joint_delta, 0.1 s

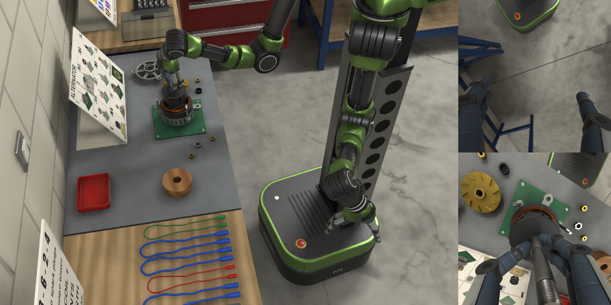R joints 0 13 108 -35 -102 -126, 541 -280 179, -2 4 -100, -37 93 4, 7, tips 0 -12 144, 12 14 146, -12 10 146. L joints 52 -14 124 -42 -106 -101, 199 480 101, 0 0 -100, -81 59 0, 126, tips 0 75 145, 12 -74 147, -12 -74 147. Torso joints 676. Base. Camera 798 1129 1439, -20 -62 -76, -94 34 -3

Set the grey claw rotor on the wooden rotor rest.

R492528527488450471493t500532479i500471484m500473485 L502500499501502500500 B500500500
